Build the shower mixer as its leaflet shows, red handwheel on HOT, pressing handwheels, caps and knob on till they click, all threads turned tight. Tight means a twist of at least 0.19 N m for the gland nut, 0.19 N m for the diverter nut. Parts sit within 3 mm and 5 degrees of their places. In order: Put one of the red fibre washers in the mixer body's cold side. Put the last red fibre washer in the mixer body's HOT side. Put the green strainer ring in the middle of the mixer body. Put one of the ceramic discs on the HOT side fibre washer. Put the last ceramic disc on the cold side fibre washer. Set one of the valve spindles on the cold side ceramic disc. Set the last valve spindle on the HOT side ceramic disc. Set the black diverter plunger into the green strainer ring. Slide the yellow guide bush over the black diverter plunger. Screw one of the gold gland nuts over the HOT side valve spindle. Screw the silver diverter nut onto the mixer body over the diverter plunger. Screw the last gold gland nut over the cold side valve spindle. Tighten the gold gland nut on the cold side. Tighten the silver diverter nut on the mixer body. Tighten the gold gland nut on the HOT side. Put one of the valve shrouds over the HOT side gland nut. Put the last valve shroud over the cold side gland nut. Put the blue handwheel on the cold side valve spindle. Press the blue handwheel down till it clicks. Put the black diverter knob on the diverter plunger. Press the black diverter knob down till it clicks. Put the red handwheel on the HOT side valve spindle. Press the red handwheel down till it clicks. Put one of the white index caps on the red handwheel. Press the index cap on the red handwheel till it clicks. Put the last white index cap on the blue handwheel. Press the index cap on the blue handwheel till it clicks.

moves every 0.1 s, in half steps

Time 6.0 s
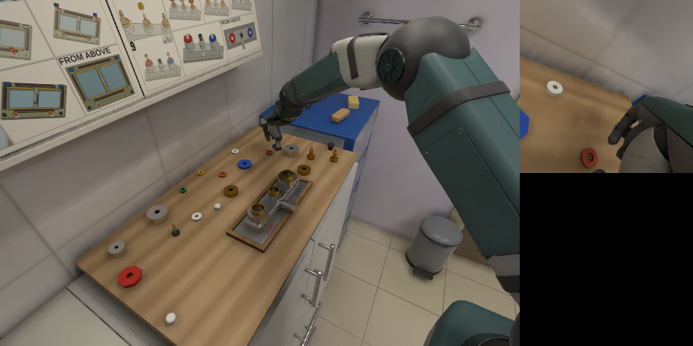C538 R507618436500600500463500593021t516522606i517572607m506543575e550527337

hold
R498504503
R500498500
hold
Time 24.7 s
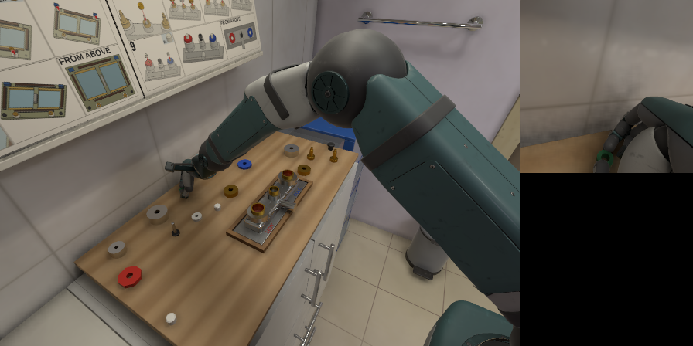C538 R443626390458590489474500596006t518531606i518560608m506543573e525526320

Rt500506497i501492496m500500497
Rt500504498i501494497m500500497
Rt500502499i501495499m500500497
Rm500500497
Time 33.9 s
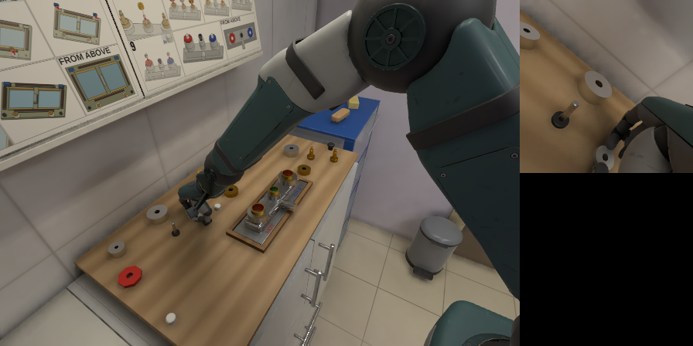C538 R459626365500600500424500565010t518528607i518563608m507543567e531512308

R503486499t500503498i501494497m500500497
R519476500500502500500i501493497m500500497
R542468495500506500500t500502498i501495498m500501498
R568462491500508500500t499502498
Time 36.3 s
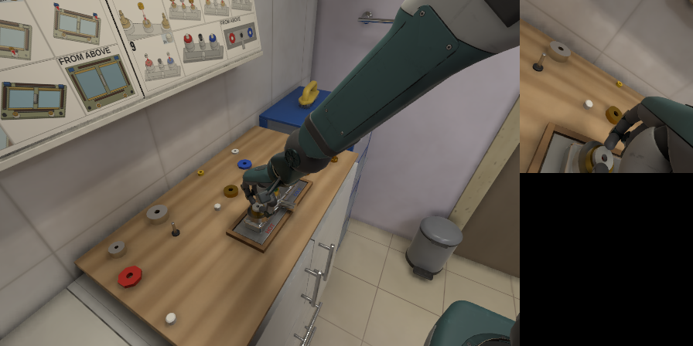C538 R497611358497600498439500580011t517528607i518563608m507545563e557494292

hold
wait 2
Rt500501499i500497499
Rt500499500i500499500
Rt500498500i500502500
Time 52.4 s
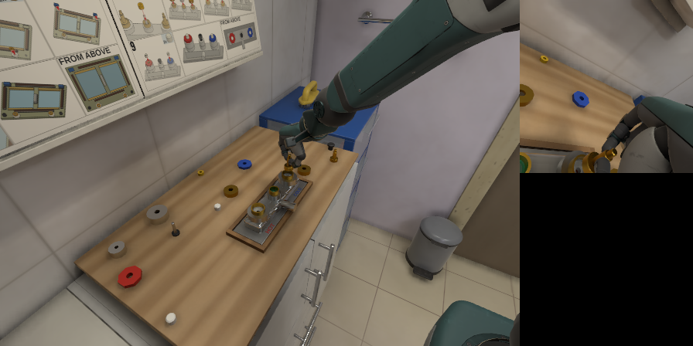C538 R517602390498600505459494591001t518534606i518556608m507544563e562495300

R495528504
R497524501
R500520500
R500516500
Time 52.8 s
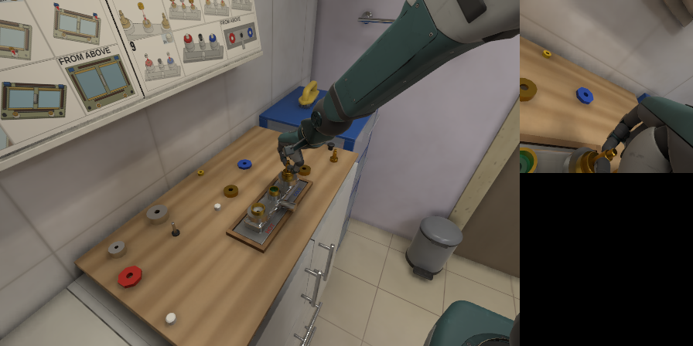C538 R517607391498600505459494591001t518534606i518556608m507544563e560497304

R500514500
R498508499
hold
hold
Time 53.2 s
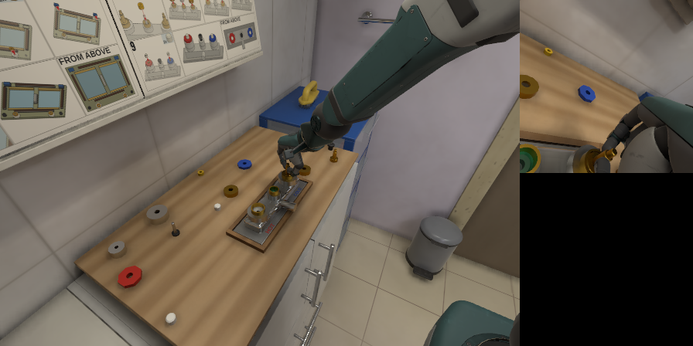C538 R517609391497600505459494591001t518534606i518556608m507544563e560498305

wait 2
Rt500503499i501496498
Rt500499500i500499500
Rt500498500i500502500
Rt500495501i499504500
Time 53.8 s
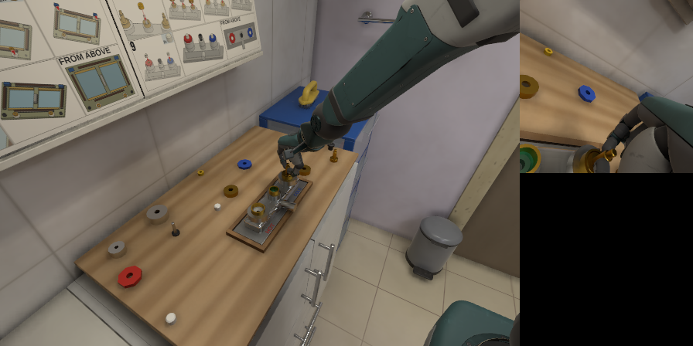C538 R517609391497600505459494591002t518533607i518556609m507544563e560498305

Rt500496500i499505500
hold
Rt500501499i500503499m500499505
Ri500502499m500499507
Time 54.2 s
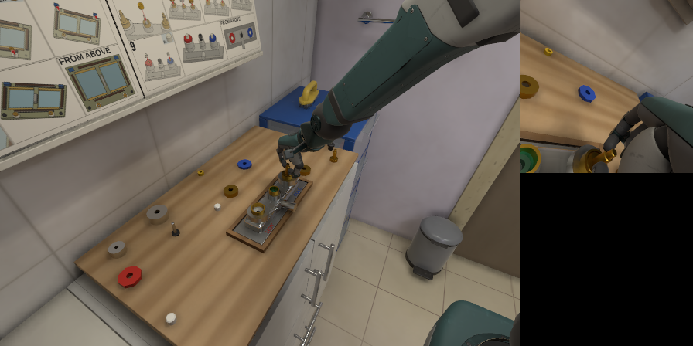C538 R517609391497600505459494591009t518529607i518561609m507544563e560498305

R501490498t499497500i499506500m499499508
R502474501i499505500m499500506
R511462513500504500500
R527456532500508500500t500499500m500501502
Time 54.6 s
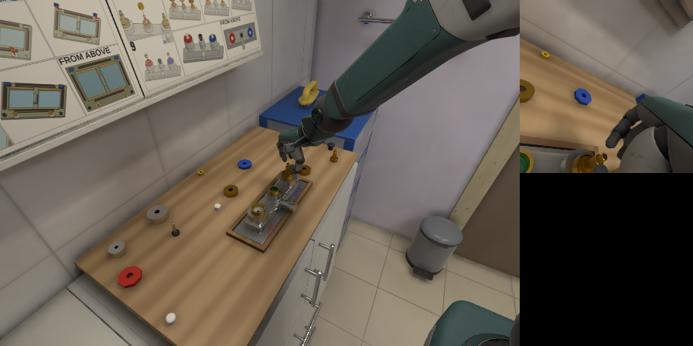C538 R518605392498600505460494591014t517526607i517567608m506543573e561497303

R547470554500514500500
R563498570500516500500m500500501
R574520576500518500500m500500501
R581530576500520500500
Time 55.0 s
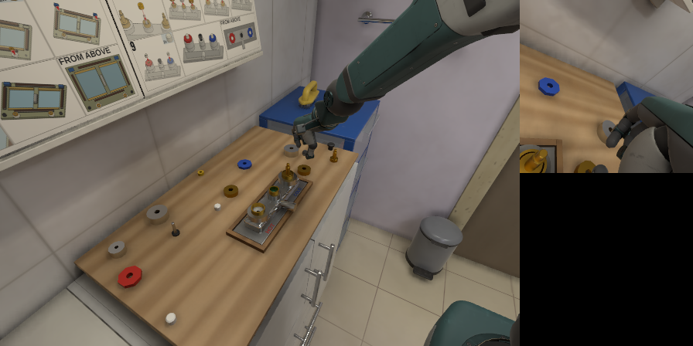C538 R527602403498600505468494595014t517526607i517567608m506543574e563499308

R586530571500520500500
R589530569501520498500
R590528565503518499500
R585526557503516499500
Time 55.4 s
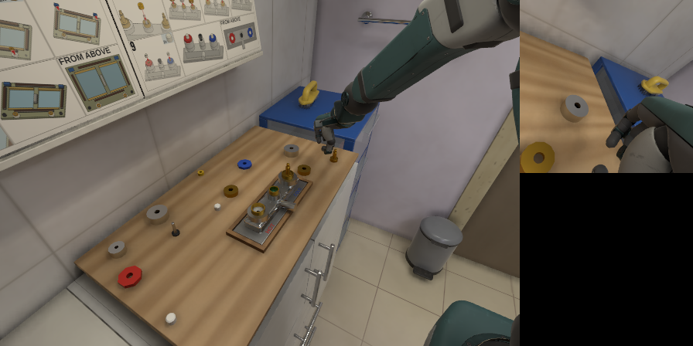C538 R545608419499600505483494598014t517526607i517567608m506543574e567504319

R573522545501514498500
R554514530500510500500
R534508518500506500500
hold
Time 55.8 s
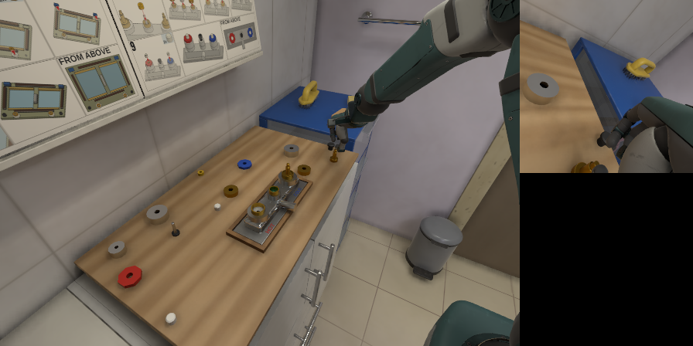C538 R556612426499600505490494599014t517526607i517567608m506543574e570508324

R506502501
hold
hold
R500510500
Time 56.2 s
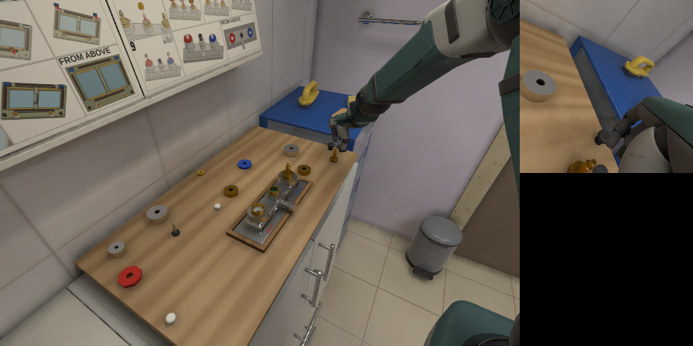C538 R557612426499600506491494599014t517526607i517567608m506543574e571508324

R500522500
R500534500
R497538501
R498534499
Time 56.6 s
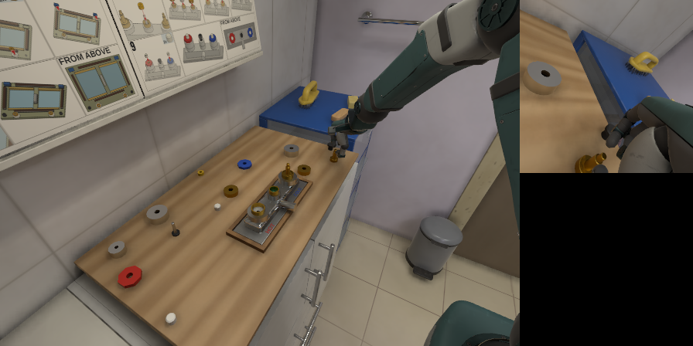C538 R557618426499600505491495599014t517526607i517567608m506543574e570511327

R500524500
R500512500
hold
hold
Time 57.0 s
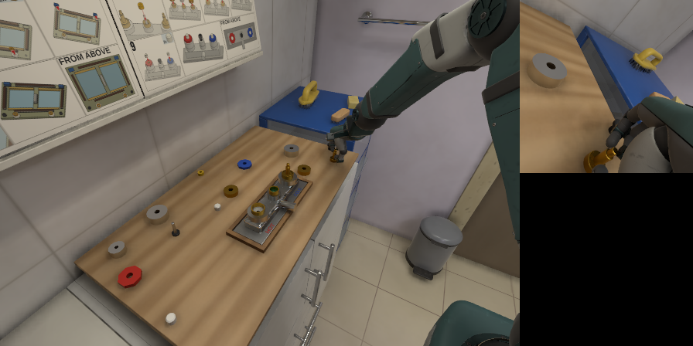C538 R557622426499600506491494599014t517526607i517567608m506543574e570513329

Rt501505500i501495500
hold
Ri500495500
Rt500502500i501495500
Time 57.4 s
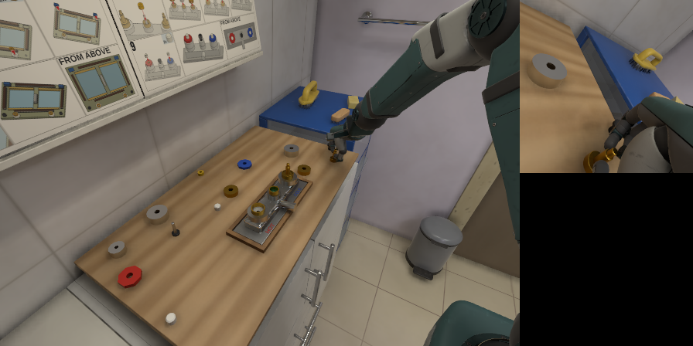C538 R557621426499600506491494599007t518531607i518563608m506543574e570513329

Ri501495500
Rt500502500i501495500
Rt500503500i500495500
Rt500504500i500495500
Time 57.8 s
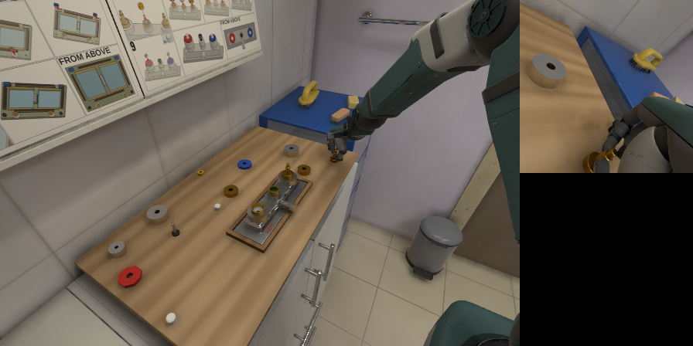C538 R557621426499600506491494599003t518533607i519558608m506543574e570512329

Rt500501500i500499500
Rt500501498i500497498m500500499
Rt500504497i501495496m500500497
Rt501506496i502493495
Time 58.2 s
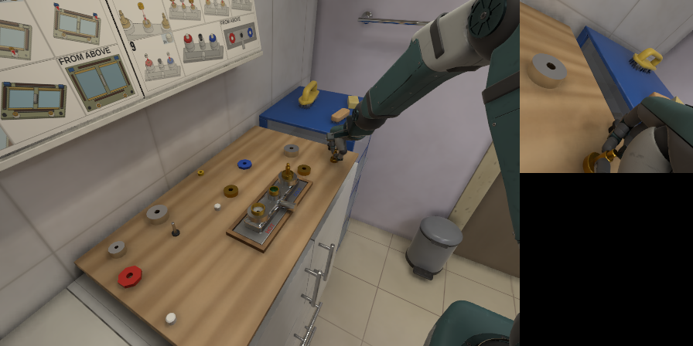C538 R557622426499600506491494599001t518534606i519556608m506544572e570513329

Ri501494496m500500497
Rt501507497i501493497m500500497
Rt500506498m500500497
Rt500503498i501495498m500500497
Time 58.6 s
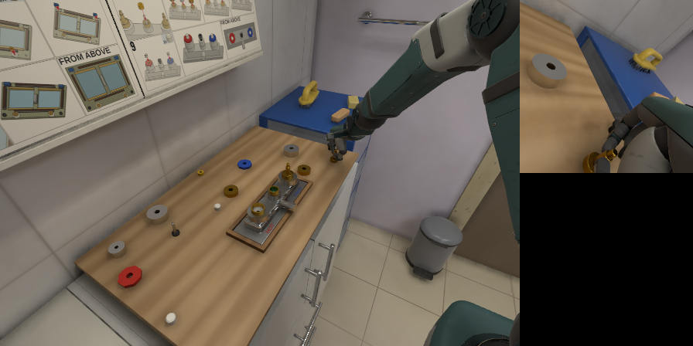C538 R557621426499600506491494599001t518534606i519556608m506544569e570512329

Rt500503498i501496498m500500497
R501498498m500500497
R498490496t500503499m500501498
R493480491
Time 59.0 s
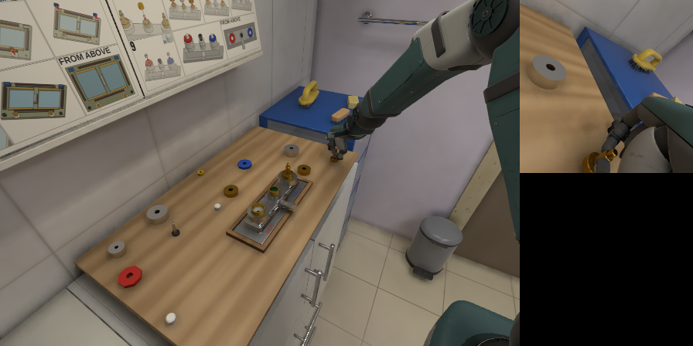C538 R557621426499600506491494599001t518534606i519556608m506544566e570512329

R479474476500496500500
R463472457500492500500
R446470438500488500500t500504498m500500499
R434466426500486500500i501495497m500500498
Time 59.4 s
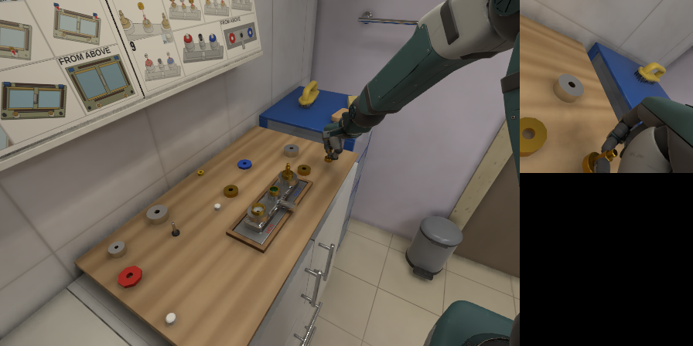C538 R549614416499600506484494599002t518534607i519556608m506545565e568506322

R430464422500484500500t501505497i501494496
R429464419500484500500t501506497i501493496
R429466419500482500500t501507497
R427466420498482499500
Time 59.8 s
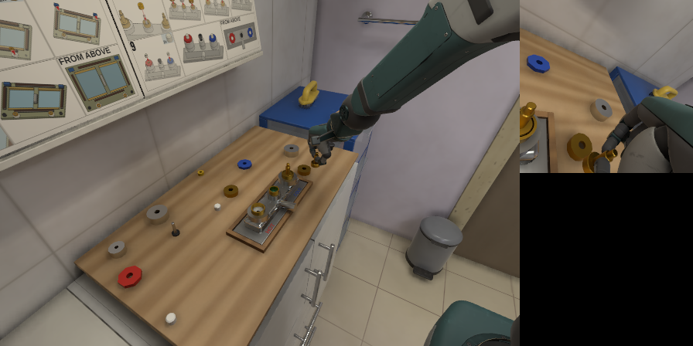C538 R535607400498600507472493596001t518534606i519556608m506544563e566499308

R427464420497480501500m500501499
R427462420497480501500
R427464420499480502500
R425464419499478502500
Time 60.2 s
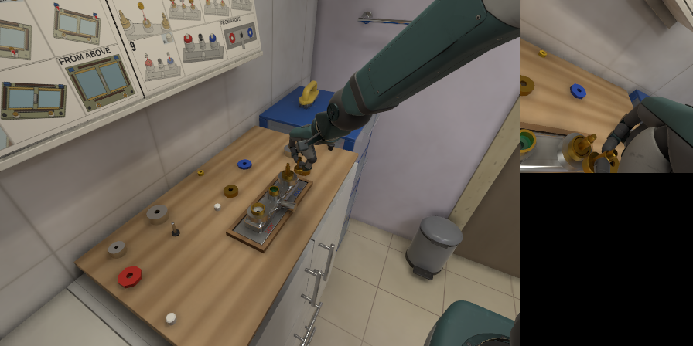C538 R523601386498600506461494592002t518534606i519556608m506545563e565493296

R425464419500478500500
R425464419498476499500
R423466418498476499500
R425472419497476501500
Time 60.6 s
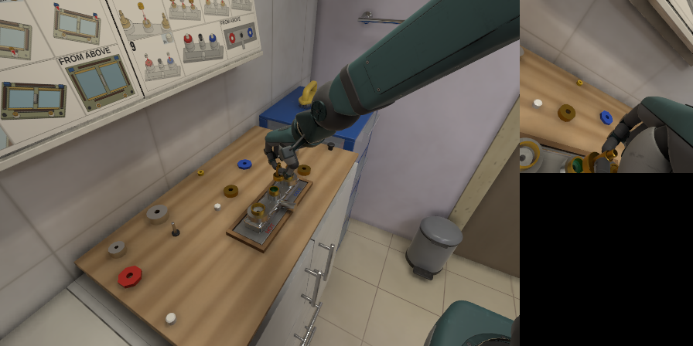C538 R509594370497600506446494584002t518534606i519556608m506545563e567491285

R433498425499478502500
R443526439499482502500
R462538461499488502500
R481534482
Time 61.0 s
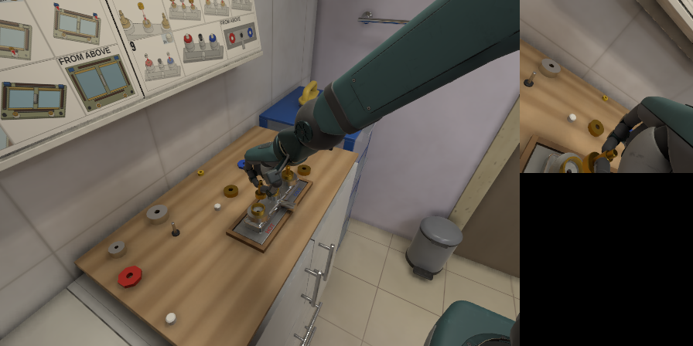C538 R499598358496600505436494577002t518534606i519556608m506545563e565490283

R492520493t500506497
R497508498t500503498i501496498
Rm500499501
R498500499m500499502
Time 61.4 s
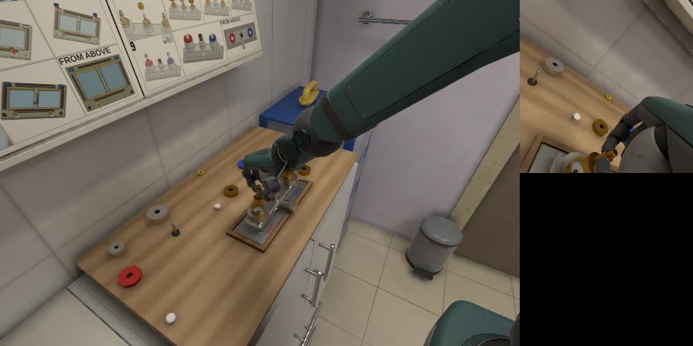C538 R498600358496600505436494577002t518534606i519556608m506545563e564491284

R498502499
R496510502
R495522504
R497528505
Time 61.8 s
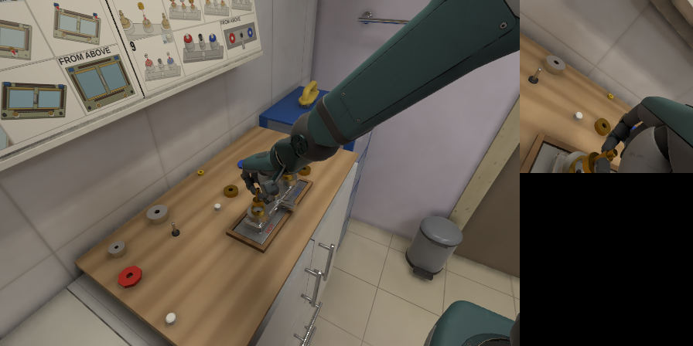C538 R498603358496600505436494577002t518534606i519556608m506544564e563491286

R497528505500500500500i501495497
R499524502t500504498m500500499
R498520499t500505498i501494497
R499516497t501506497i501493496
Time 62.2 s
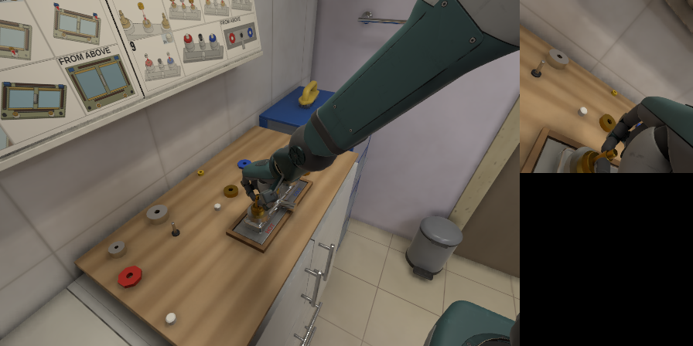C538 R497607358496600505436494577001t518534606i519556608m506544564e560493289

R500514500
R500508500t501507497i501492496m500501499
hold
hold
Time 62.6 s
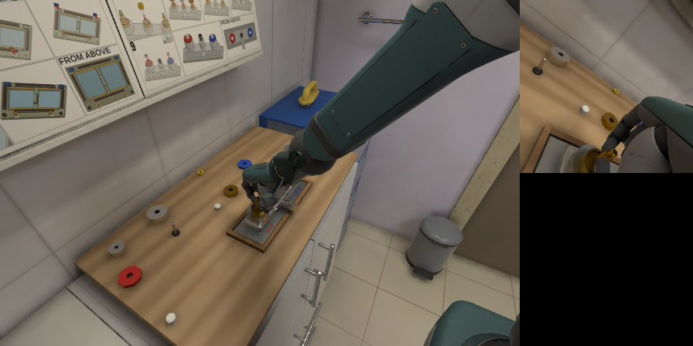C538 R497609359496600505436494577002t518534607i519556608m506545563e559493291

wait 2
Rt500504498i501496498
Rt500500499i500499500
Rt500498500i500502500
Rt500495501i499504500
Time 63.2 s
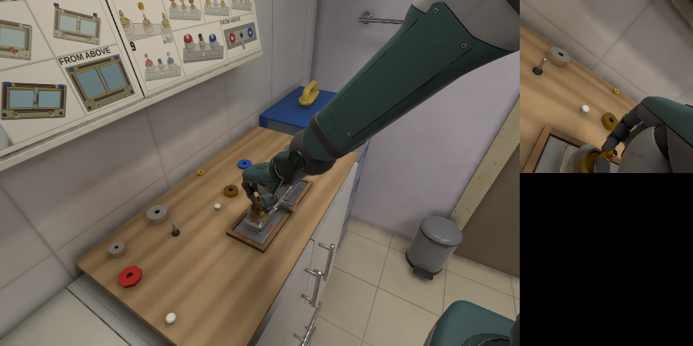C538 R497609359496600505436494577003t518533607i518557609m506545563e559493291

Rt500495500i499505499
Ri499505500m500500501
Rt500501500i500504500m500499505
Rt500502500i500502500m500499506
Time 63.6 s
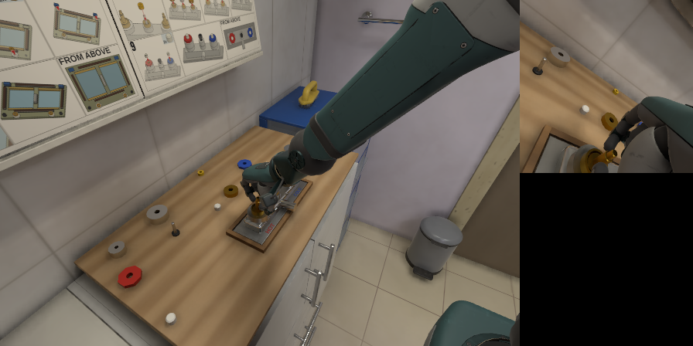C538 R497609359496600505436494577010t518529607i518562608m506545564e559493291

R500492500t500499500i500503500m500500506
R498478499t500498499i500503499m500500506
R486464501500498500500m500499505
R462456501500494500500m500499504
